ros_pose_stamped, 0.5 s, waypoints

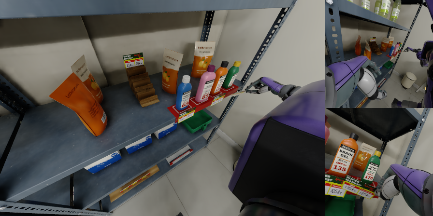R 337 -714 38, 61 3 -79, 75 -33 57, 0, tips 15 41 123, 17 52 125, 7 45 63, -11 43 56. L 241 280 214, -41 -58 -71, -82 58 0, 46, tips 15 -16 124, 23 -78 126, 6 -77 125, -10 -40 66. Base. Head -31 44. Camera 158 -43 389, 61 -37 -70, -52 -85 0
right_pose: {position: {x: 0.3369, y: -0.7145, z: 0.0383}, orientation: {x: 0.771, y: 0.549, z: 0.271, w: 0.176}}
right_gripper: {position: 0.0000}
right_thumb: {thumb_x: 0.0150, thumb_y: 0.0410, thumb_z: 0.1234}
right_index: {index_x: 0.0167, index_y: 0.0521, index_z: 0.1250}
right_middle: {middle_x: 0.0066, middle_y: 0.0451, middle_z: 0.0628}
right_ring: {ring_x: -0.0108, ring_y: 0.0435, ring_z: 0.0557}
left_pose: {position: {x: 0.2415, y: 0.2801, z: 0.2140}, orientation: {x: 0.424, y: -0.821, z: 0.176, w: 0.338}}
left_gripper: {position: 0.0462}
left_thumb: {thumb_x: 0.0149, thumb_y: -0.0162, thumb_z: 0.1243}
left_index: {index_x: 0.0232, index_y: -0.0775, index_z: 0.1259}
left_middle: {middle_x: 0.0057, middle_y: -0.0774, middle_z: 0.1251}
left_ring: {ring_x: -0.0100, ring_y: -0.0404, ring_z: 0.0662}
base: {forward: 0.0000, left: 0.0000, turn_left: 0.000}
head: {pan: -0.549, tilt: 0.773}

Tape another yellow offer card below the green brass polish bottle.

right_pose: {position: {x: 0.3341, y: -0.7421, z: 0.0116}, orientation: {x: 0.795, y: 0.518, z: 0.243, w: 0.201}}
right_gripper: {position: 0.0003}
right_thumb: {thumb_x: 0.0170, thumb_y: 0.0444, thumb_z: 0.1230}
right_index: {index_x: 0.0172, index_y: 0.0486, index_z: 0.1235}
right_middle: {middle_x: 0.0066, middle_y: 0.0451, middle_z: 0.0627}
right_ring: {ring_x: -0.0103, ring_y: 0.0433, ring_z: 0.0562}
left_pose: {position: {x: 0.2414, y: 0.2802, z: 0.2140}, orientation: {x: 0.424, y: -0.821, z: 0.176, w: 0.338}}
left_thumb: {thumb_x: 0.0150, thumb_y: -0.0159, thumb_z: 0.1243}
left_index: {index_x: 0.0236, index_y: -0.0781, index_z: 0.1257}
left_middle: {middle_x: 0.0057, middle_y: -0.0771, middle_z: 0.1251}
left_ring: {ring_x: -0.0100, ring_y: -0.0404, ring_z: 0.0663}
head: {pan: -0.548, tilt: 0.773}
